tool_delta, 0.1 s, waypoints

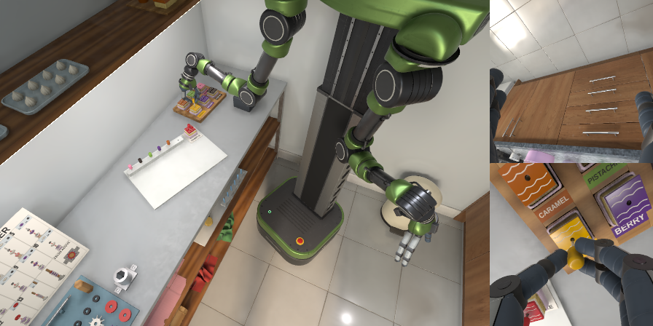R -316 1008 1172, 3 100 5, 86 -5 51, 6, tips 0 -11 145, 12 12 147, -12 13 147. L 532 905 300, 9 90 -42, 84 16 52, 126, tips 0 75 145, 12 -74 147, -12 -74 147. Base. Camera 1119, -2 81 59, 100 3 0

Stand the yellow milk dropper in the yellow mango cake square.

R500500506502499500494t500504499i500498499m500495498 L500500500 B500500501
